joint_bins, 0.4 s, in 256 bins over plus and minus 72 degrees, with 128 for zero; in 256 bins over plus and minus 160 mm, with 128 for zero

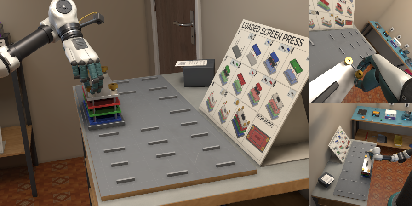R joints 30 14 81 -26 -111 83, 470 -437 992, 0 0 -100, -17 -99 0, 31, tips 15 24 124, 24 70 125, 7 70 125, -10 41 64, -22 40 57. Torso joints 442. Base. Camera -192 -1424 1327, 64 70 -32, 73 -68 -7

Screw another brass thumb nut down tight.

104 147 162 169 158 74 83 128 128 128 128 128 128 128 128 128 128 128 129 128 128 129 128 128 128 128
